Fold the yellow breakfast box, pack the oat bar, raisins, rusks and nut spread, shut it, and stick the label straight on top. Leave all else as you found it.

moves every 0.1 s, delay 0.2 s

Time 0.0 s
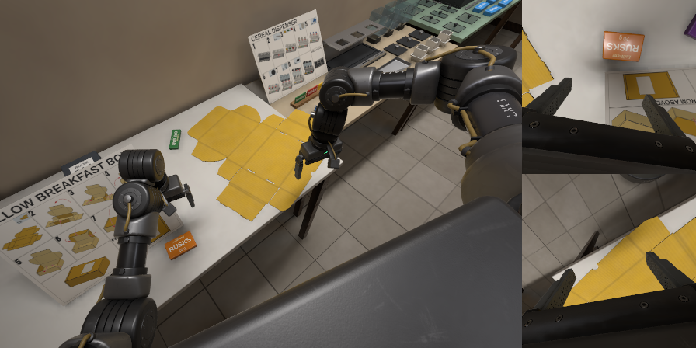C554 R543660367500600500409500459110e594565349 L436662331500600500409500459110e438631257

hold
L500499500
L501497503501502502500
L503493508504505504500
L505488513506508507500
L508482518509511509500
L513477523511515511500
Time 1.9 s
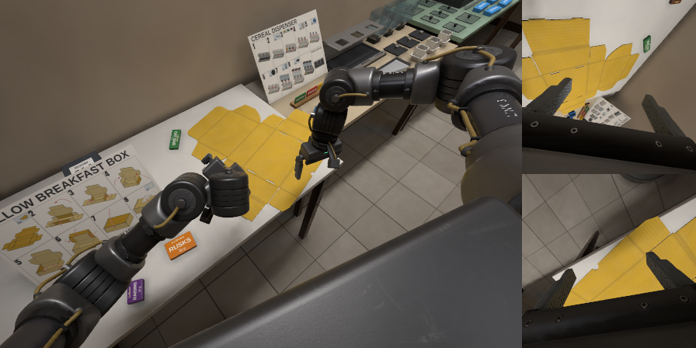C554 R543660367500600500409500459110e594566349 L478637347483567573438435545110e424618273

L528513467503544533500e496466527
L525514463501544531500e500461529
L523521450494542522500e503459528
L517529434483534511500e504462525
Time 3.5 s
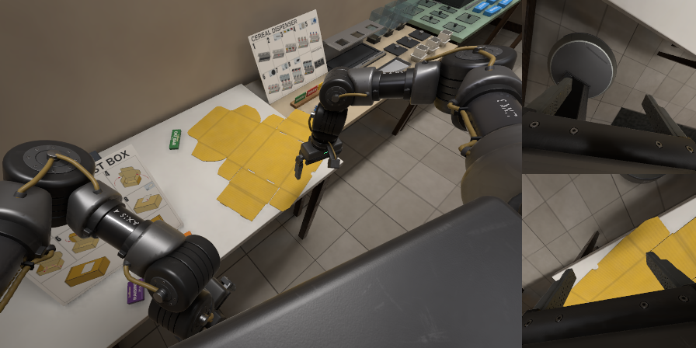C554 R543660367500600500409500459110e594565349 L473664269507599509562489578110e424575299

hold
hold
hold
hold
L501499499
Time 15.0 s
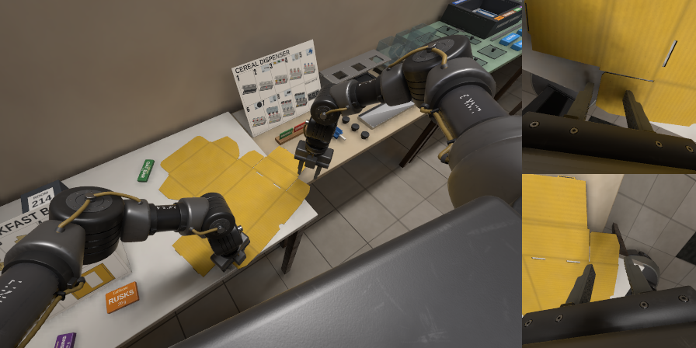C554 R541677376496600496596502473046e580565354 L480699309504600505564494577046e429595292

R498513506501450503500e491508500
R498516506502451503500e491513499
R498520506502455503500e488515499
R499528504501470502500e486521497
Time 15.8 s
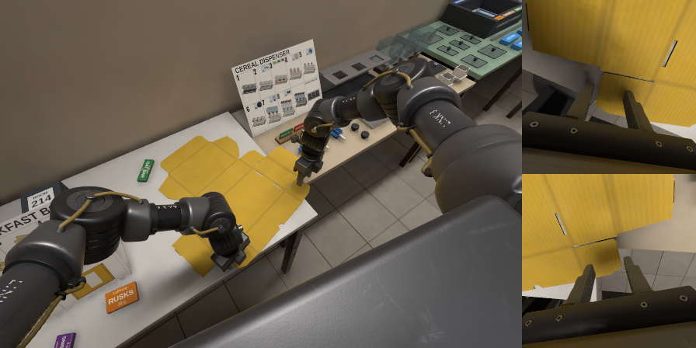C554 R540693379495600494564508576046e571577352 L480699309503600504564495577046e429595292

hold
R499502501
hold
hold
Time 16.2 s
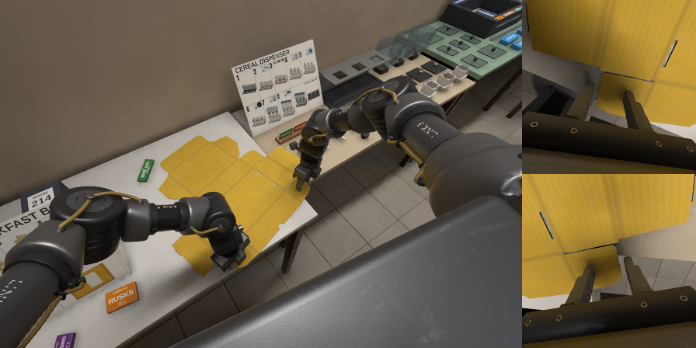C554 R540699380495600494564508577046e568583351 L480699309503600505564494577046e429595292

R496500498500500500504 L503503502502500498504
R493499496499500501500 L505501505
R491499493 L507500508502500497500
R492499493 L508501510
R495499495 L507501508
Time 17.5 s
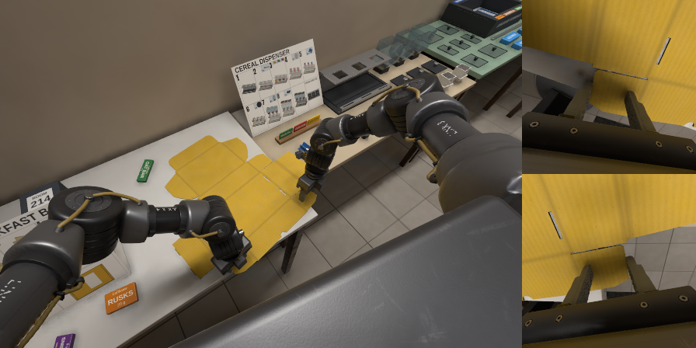C554 R543699366495600496571507570052e580581349 L482699305504600505571494570052e428595291

R509500458498508502500 L506501483501507497500e491510493
R505500458498507502500 L503500483501507497500
R498500459498506502500 L498500482501506498500
R488500465498504502500 L491499484501504498500
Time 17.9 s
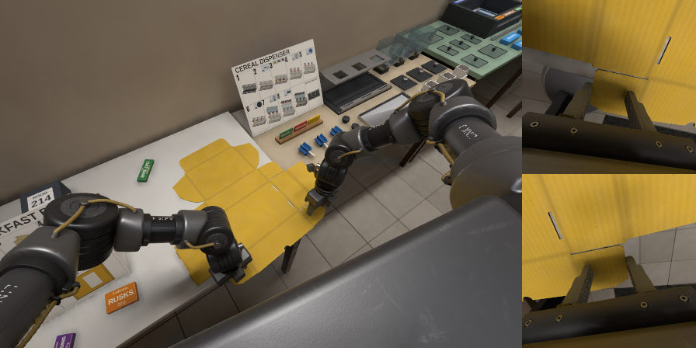C554 R550699352495600497578506562052e592582345 L482699298505600505578493562052e426598290

R479500470497503502500 L486499484501503498500
R473499476 L482499486
R471499478 L481499487
R472500479499500502500e482507504 L482499488500500498500
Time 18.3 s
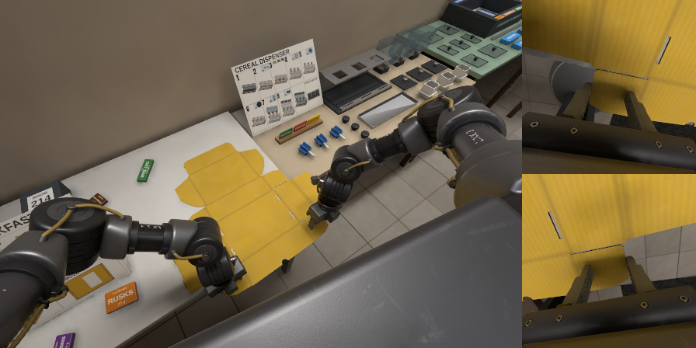C554 R548699340494600497582506556052e594584343 L477699290505600505582493556052e419598288

R474500480 L484499489
R481499486 L492499493
R489499492498500502500 L499499498501500498500
R497496499 L500496499
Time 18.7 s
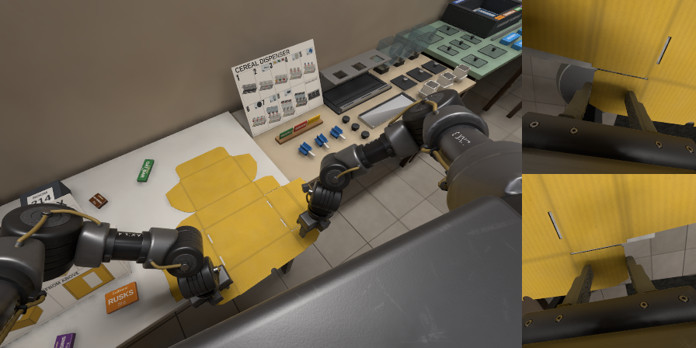C554 R540699333494600497583506556052e588586344 L468699284506600504583493556052e410598285

R502491502498501502514 L497491498501499498504
R499482499499505502500 L498481503500495497500
R494476494500512502500 L499476512499488496500
R484481484500525504500 L502481528497475492500e485488500
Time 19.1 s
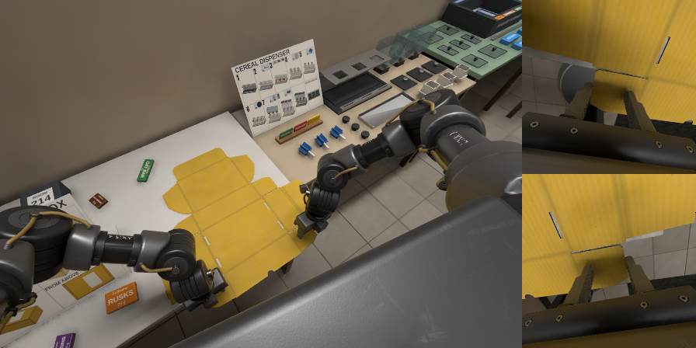C554 R539698332493600496583508555050e588586345 L466698283507600505583492556050e407597284

R477492478501538505500 L503493542495463488500e483497493
R474500473501546505500 L504499552494455486500e484505489
R471501473501549505500 L503501555494453485500e488510487
R471501473501549506500 L503501555494453485500
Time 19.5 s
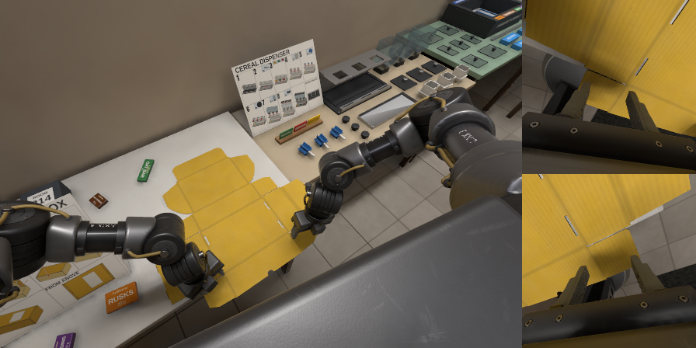C554 R534691327488599499596512527066e591586344 L467691293516599505560487579056e401594284

R472500473501548506500 L503500554495453485500
R475501473501547505500e467530492 L503500553495454486500
R476500475501544505500e459529492 L502500550495458487500
R480500480501537504500e460526492 L501501542496465489500
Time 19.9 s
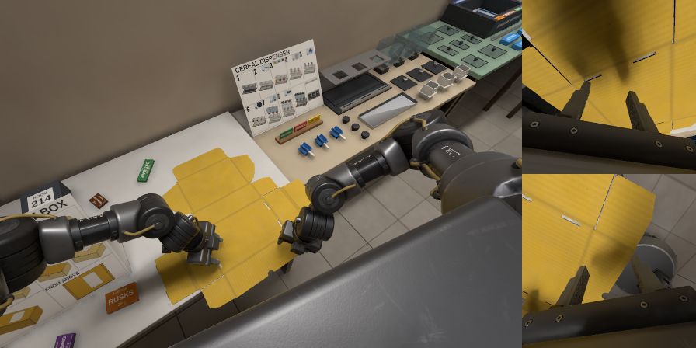C554 R523692316484598510590519461066e585597340 L468692315531594512496489599056e398599279

R485500486500528503500 L500501530497474492500
R492501492500516502500 L501500516499485496500
hold
L501500501
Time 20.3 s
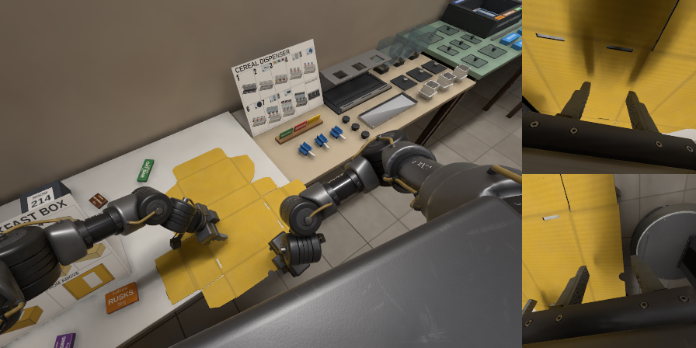C554 R515691307486597519558524422066e571607337 L468692332536590523448499586056e402603277

R500500500 L501500500
hold
hold
hold
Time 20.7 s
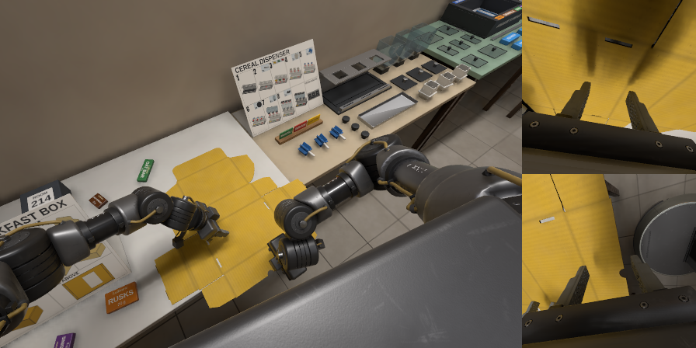C554 R514692307486597520554525419066e568608336 L468692334536590525444500583056e402604277

hold
L499500500
hold
L499500500
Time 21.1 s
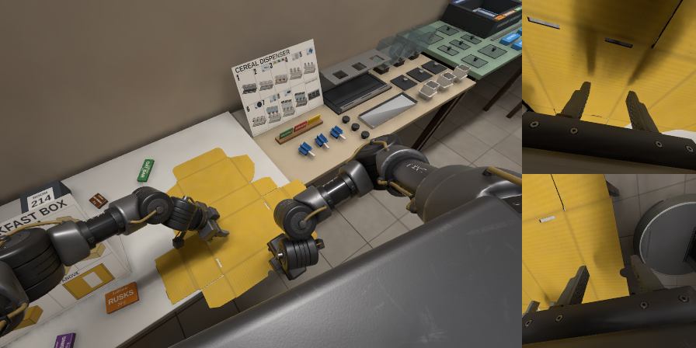C554 R514692307486597520554525419066e568608336 L468692334536590525444500583056e402604277

hold
hold
R499507502 L500507500
R498515504 L500514500
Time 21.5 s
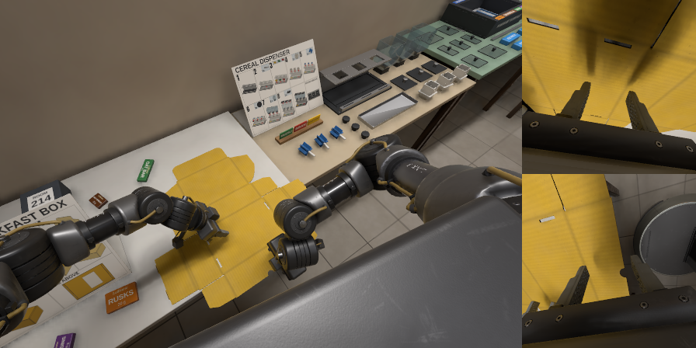C554 R514692307486597520554525419066e568608336 L468692334536590525444500583056e402604277

R497520505 L500519500
R496518506 L500518501
R495511508500501500500 L499512501500501500500
R500499500500500500500 L500500500500500500500
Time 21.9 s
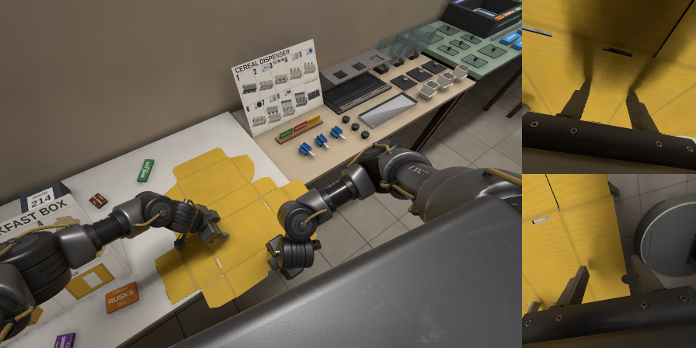C554 R513697308486597520554524419066e570610335 L468697334536590525444500583056e404606276

hold
L500500500
hold
hold
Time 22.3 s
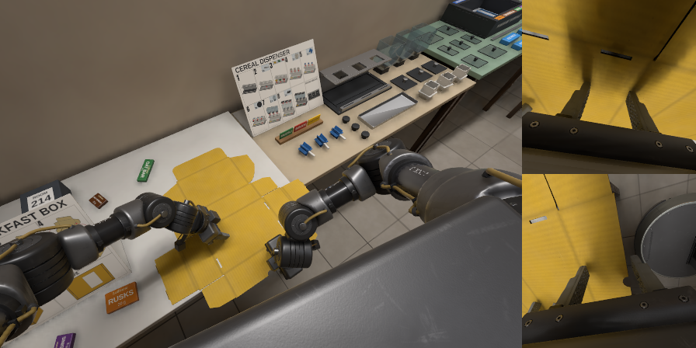C554 R512698308486597520554524419066e571610334 L468698334536590524444500583056e405607276

R500503500 L500501501
R500505502 L500503501
R497503506 L501504501
R494498510 L501505501
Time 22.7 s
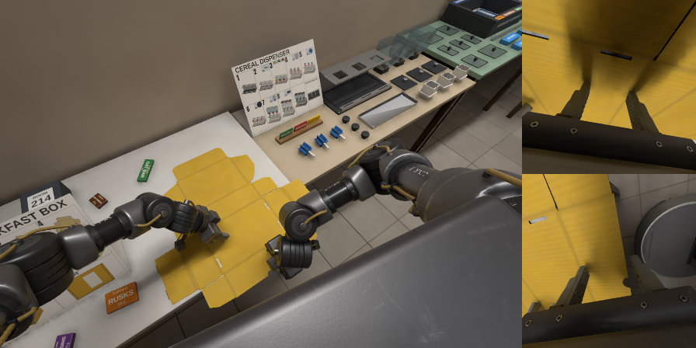C554 R513699309486597520554524419066e571610334 L468698334536590524444500583056e405607276

R493492510501500501500
R495487508502500501500
R494481508504501503500
R493478509506501504500
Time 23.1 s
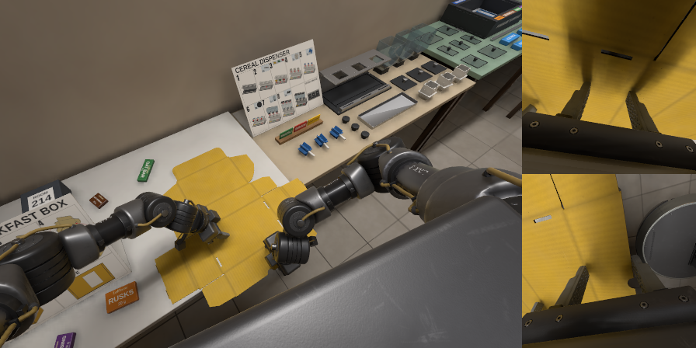C554 R511698312486597521554525420067e570609335 L468698335536590524444500583056e405607277

R491475512507501505500e496492507
R488474515506500505500
R485475519504500504500
R484478521502501502500
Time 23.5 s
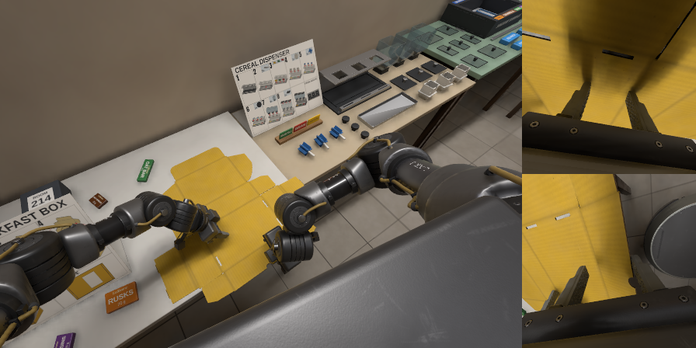C554 R509689314482595527553533422067e569607337 L467698335536590524444500583055e405607277

R482482524499501499500
R481487526496501498500
R481495527495501497500 L501505499500501500500
R482502527496501498500
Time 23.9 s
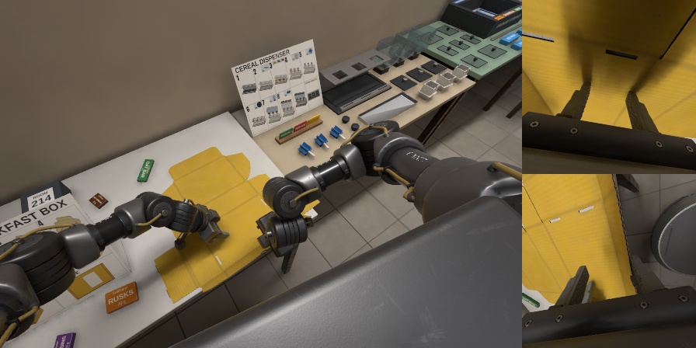C554 R504681322482594528553533422067e565602341 L468698335536590525444500583056e405607277

R484511525498500499500
R486518523
R490524518
R492525513
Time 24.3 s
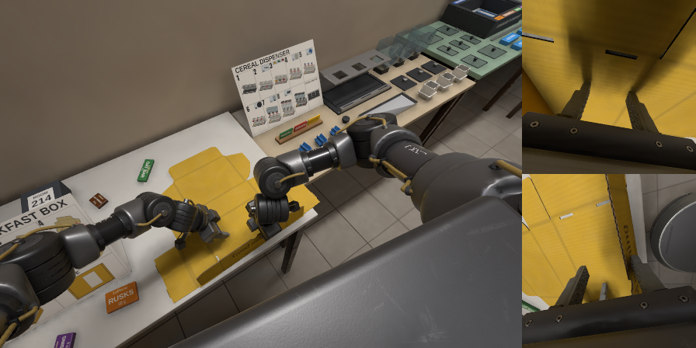C554 R498683332485596522554527420066e561599344 L468698335536590525444500583056e405607277

R497519507
R499509503
hold
hold
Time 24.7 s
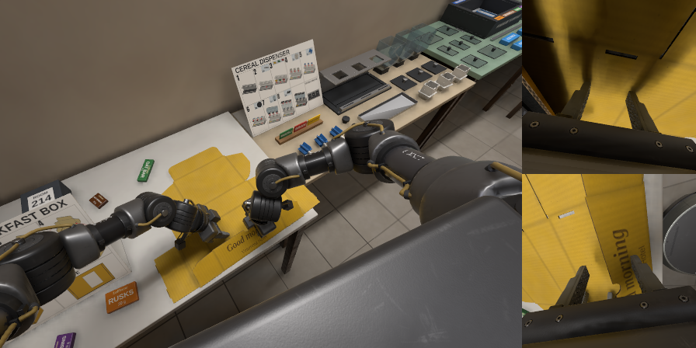C554 R495690336485596522553527420066e561601342 L468698335537590525445500583056e405607277

hold
hold
R505495496497498497465e496494504 L497494496500500500514
R511488490492496494500e495488508 L493481492499500501500
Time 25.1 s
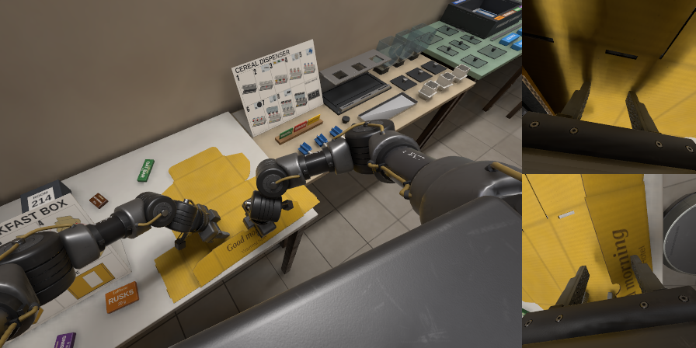C554 R495690336485596522553527420066e561602342 L468698335537590525445500583056e405607277

R521492481489497492500e499491505 L489465486498500503500
R528503472489499492461e505500499 L488458477495500507500
R526514474491500493500 L491459465491499513500
R517519484495500496468 L495464456487498519500
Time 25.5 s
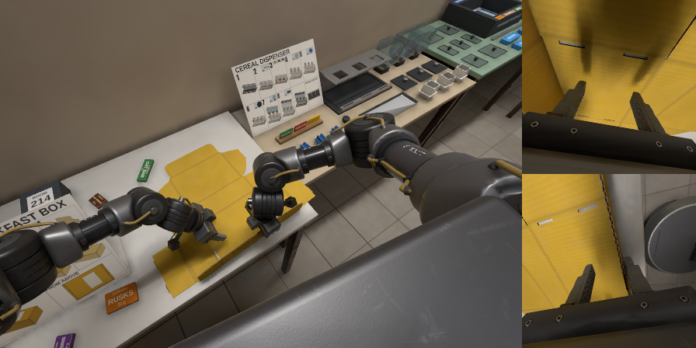C554 R501688330492599511558514420039e561599343 L465689330534591523444500583070e400604275

R508515494 L500472450484498521500e526472532
R505510496 L504479447483499519500e535466537
L508486445483500515500e536466534
R504511497497499498500 L512492444484500511500e536470528
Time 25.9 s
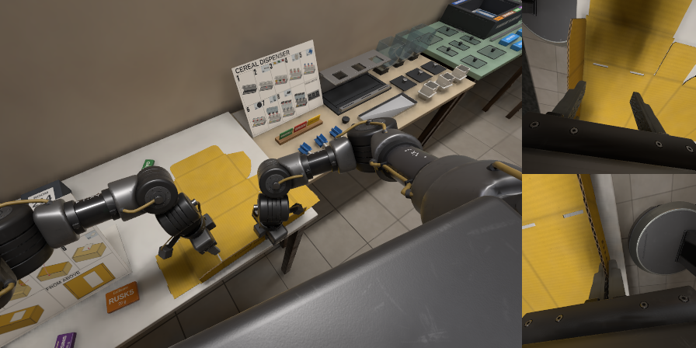C554 R505691326495600507558508419003e563601343 L464675313511599507442501582070e400594284

L516496443485500508500e535476522
L518499445486501505500e534479518
L517501453488501503500e529485513
L513501464490500502500
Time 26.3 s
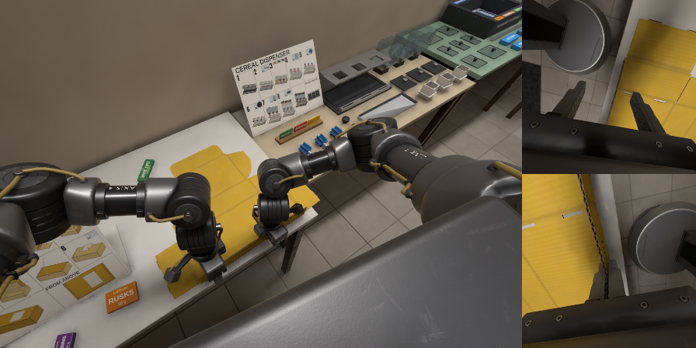C554 R506690326495600506558508419003e563601343 L469672291498599487442509581070e414582295

L508500480494500501500
L503500492
hold
L500501501499500500500
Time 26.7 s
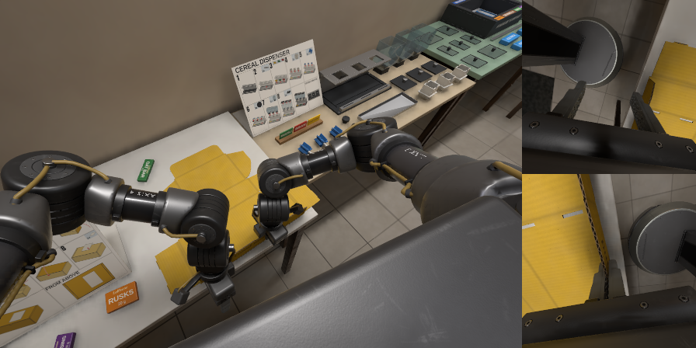C554 R505690326495600506558508419003e562601343 L474672278496597477442516580070e422579298

hold
hold
L500513502
L500527504
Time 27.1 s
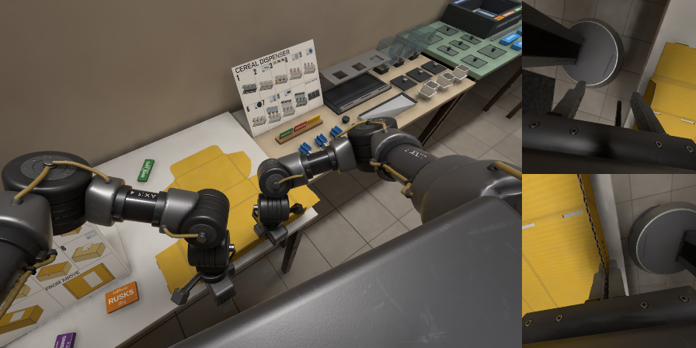C554 R505690326495600506558508419003e562601343 L474672278496597476442517580070e422580298

L499541506
L497546510500501500500
L489536520501501500500e501514494
L483521531503500499500e494500499
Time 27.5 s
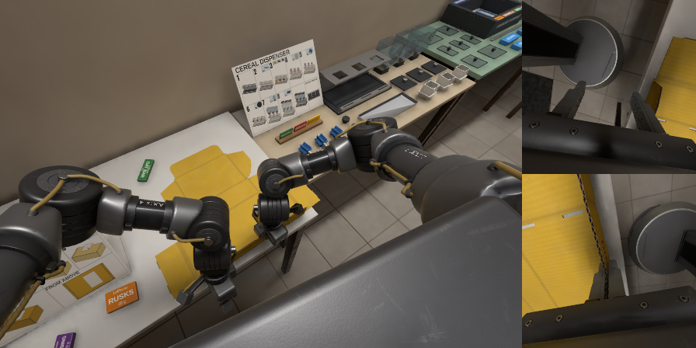C554 R505690325495600506558508419003e562601343 L473684279496597476442517580070e424586296

L485511541508499499500
L492510546512499498500
L507510545515499497500
L521510540516499497484
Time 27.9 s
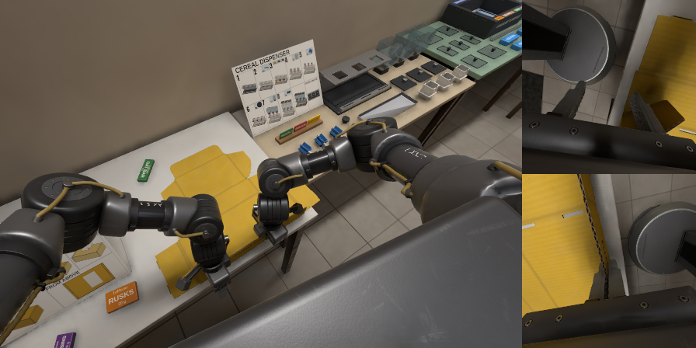C554 R506690326496600506558508419003e562601343 L468693292497598483442512581070e423589295

L528506528511500498500e517510498
L527502518505500499460e519511498
L522500514501500500460
L516501512500500500460
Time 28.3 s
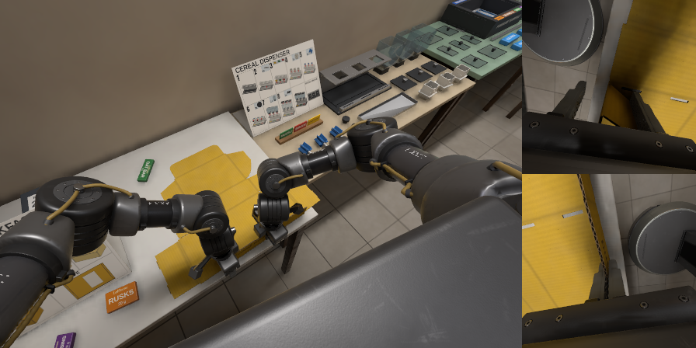C554 R505690326495600506558508419003e562601343 L475696306500600500442500581062e426591294

L509500508500500500468
L504500503
hold
hold
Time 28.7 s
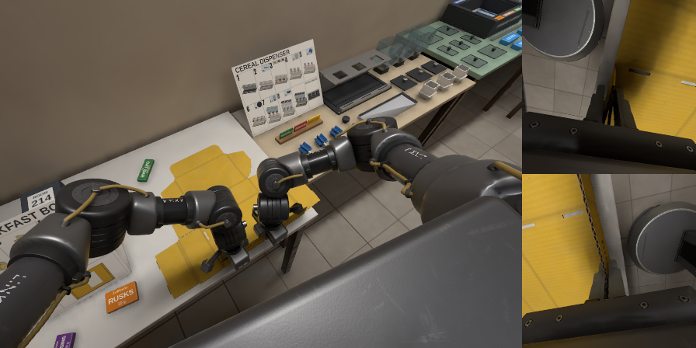C554 R505690326496600505558507419003e562600343 L481696309499600501442499581013e433592294

hold
R505510499500500500540
R505507503500500499540
R506499504500500499540
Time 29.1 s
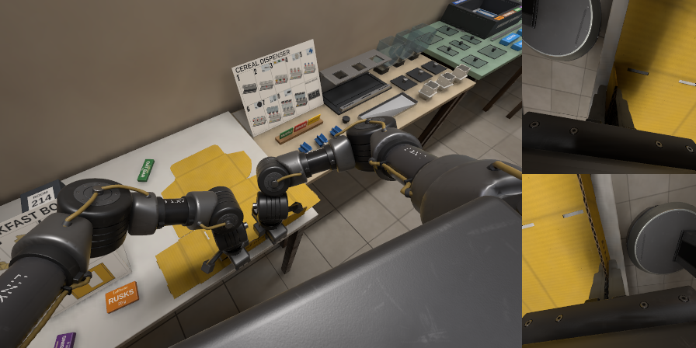C554 R506690326496600505558506419003e562600343 L481696309498600502442497581011e433592294

R503481506500500501540
R505465504500500501539e501468517
R511457502500500499500e497451525
R529463503498500494500e498446524
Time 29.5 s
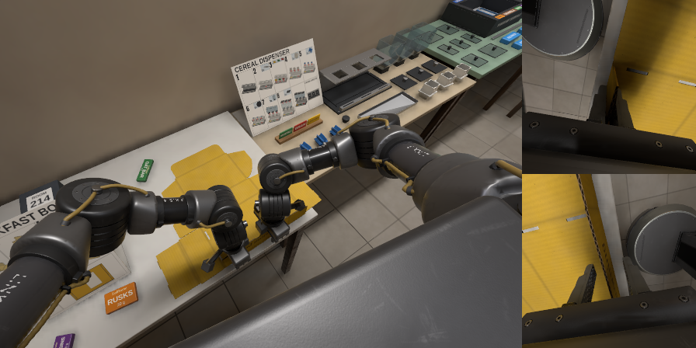C554 R507687326497600504558505419043e563599343 L481696309499600501442499581010e433592293

R548477504496499489500e505452518
R560488505495499486500e513465511
R562494504495500485500e514474507
R557504503496500486500e513486503
